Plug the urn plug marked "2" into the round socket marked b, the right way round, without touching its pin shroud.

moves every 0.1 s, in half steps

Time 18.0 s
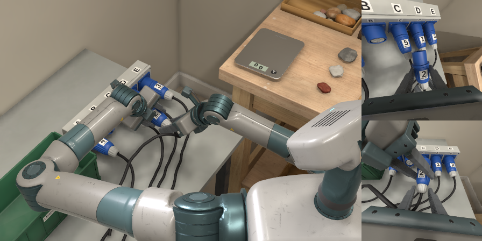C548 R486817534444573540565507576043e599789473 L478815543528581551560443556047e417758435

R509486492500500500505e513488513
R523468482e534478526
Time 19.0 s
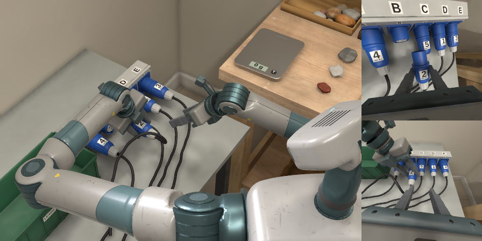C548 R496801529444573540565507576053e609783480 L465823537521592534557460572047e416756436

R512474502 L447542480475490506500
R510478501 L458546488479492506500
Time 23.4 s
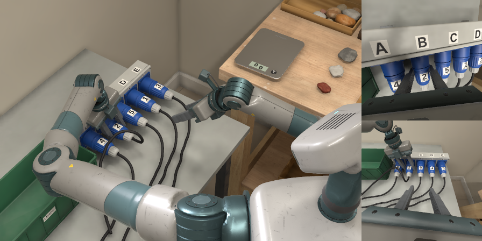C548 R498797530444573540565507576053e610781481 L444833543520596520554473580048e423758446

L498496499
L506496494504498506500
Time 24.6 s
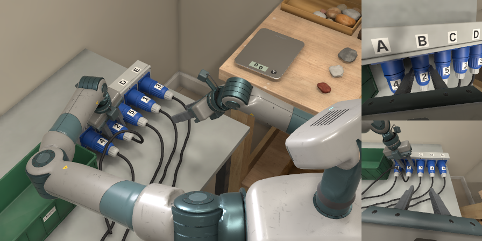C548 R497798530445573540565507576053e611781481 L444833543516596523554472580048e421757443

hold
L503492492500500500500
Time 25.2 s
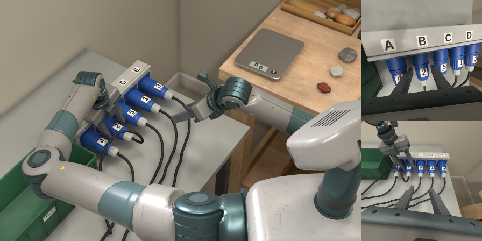C548 R497798530445573540565507576053e610781481 L443825541516596523554472580060e419754441

L490392480
L491384482500500500520
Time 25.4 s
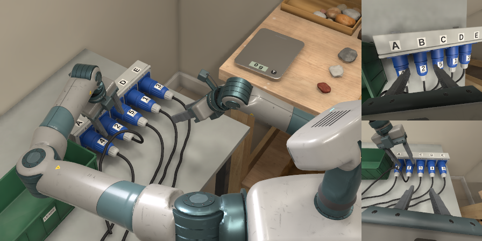C548 R497797530445573540565507576053e610781481 L442816539516596523554472580080e417750440

L489378482
L491380482
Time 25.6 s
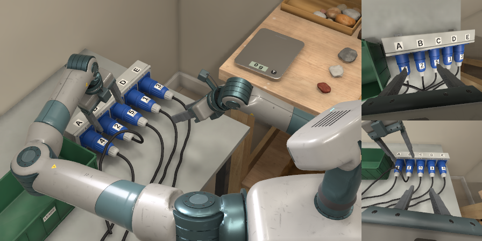C548 R497798530445573540565507576053e610781481 L442808538516596523553472580100e415746439

L494412487
L498454493
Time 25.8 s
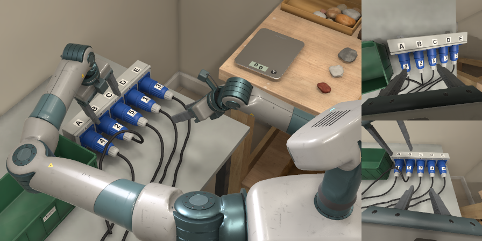C548 R497797530445573540565507576053e610781481 L440796537516596523553472580100e414743438

hold
L503496499
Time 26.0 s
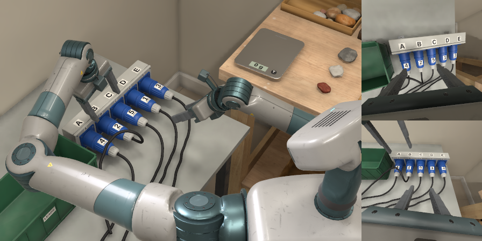C548 R497798530445573540565507576053e610781481 L440795537516596523553472580100e414742438

hold
R501496498
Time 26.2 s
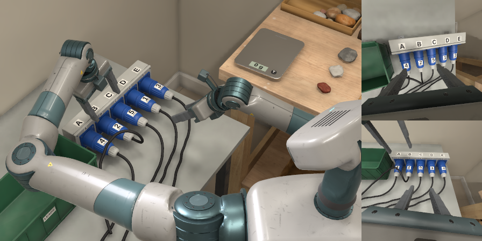C548 R497798530445573540565507576053e610781481 L440795537516596523553472580100e414742438

hold
hold
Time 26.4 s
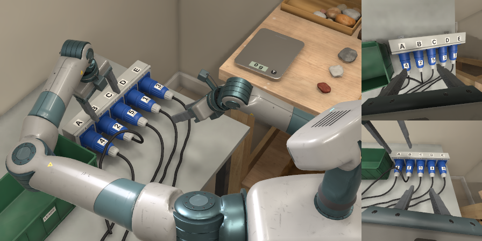C548 R497797530445573540565507576053e610781482 L440795537516596523553472580100e414742438

hold
hold
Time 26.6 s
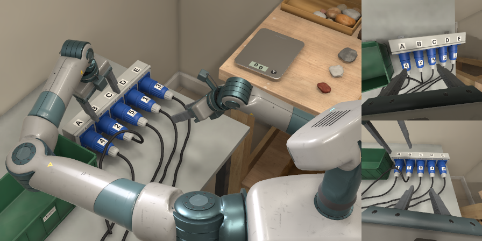C548 R497797530445573540565507576053e610781482 L440795537516596523553472580100e414742438

hold
hold
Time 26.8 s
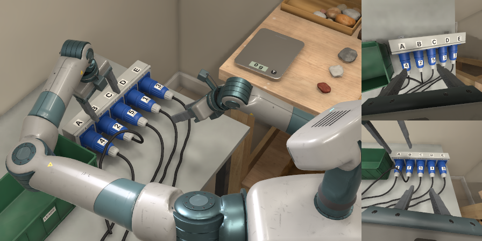C548 R497797530445573540565507576053e610781482 L440795537516596523553472580100e414742438

done
